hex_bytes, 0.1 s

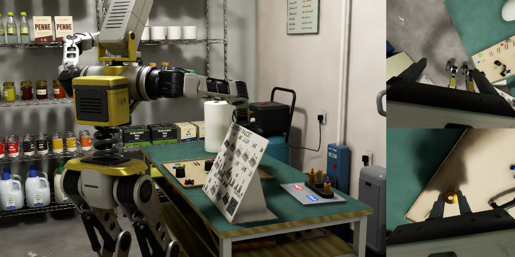R 215 540 2025, 0 100 0, -34 0 -94, 30. L -312 172 2228, 0 100 0, 91 0 -41, 110. Base. Camera 581, 0 19 98, 100 2 0

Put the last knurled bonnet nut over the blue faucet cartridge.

8A78A97837FE807679FFF800800800800800800000800800800
